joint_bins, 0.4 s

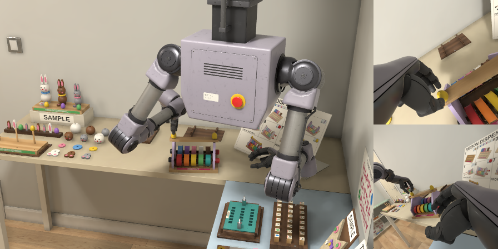R joints -22 -4 114 74 -75 -19, 280 -3 946, -31 86 -40, 89 41 20, 36, tips 15 21 124, 23 73 126, 5 72 125, -11 40 66, -27 38 59. L joints -22 29 126 3 -72 41, 371 396 971, 0 0 -100, -92 -39 0, 20, tips 15 -29 124, 22 -64 125, 5 -64 126, -12 -43 56, -28 -40 51. Torso joints 578. Base. Camera -1366 -480 1849, 83 39 -40, 42 -91 0

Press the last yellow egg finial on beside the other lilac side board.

129 129 128 128 128 128 96 128 128 128 128 128 128 128 128 128 128 128 128 128 128 128 61 162 172 108 140 182 138 128 138 128 129 117 128 128 117 128 128 130 134 129 129 132 128 128 128 128
